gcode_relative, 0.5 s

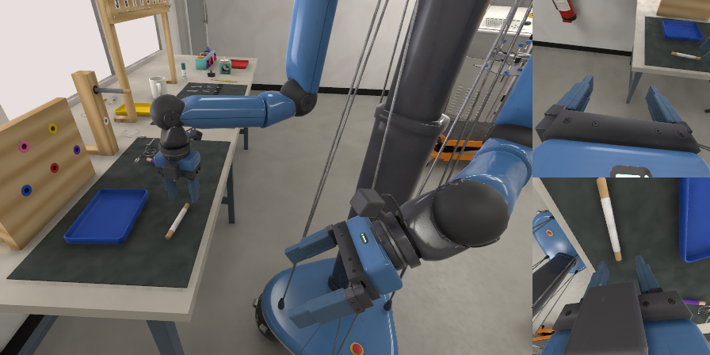R 393 -342 41, 0 0 -100, 56 -83 0, 50. L 460 66 158, 59 -57 -57, -75 -66 -11, 94. Base. Camera 663 177 489, -62 -54 -57, -68 73 4

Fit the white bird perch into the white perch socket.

T1 G91 G1 X-1.7 Y2.5 Z-26.1
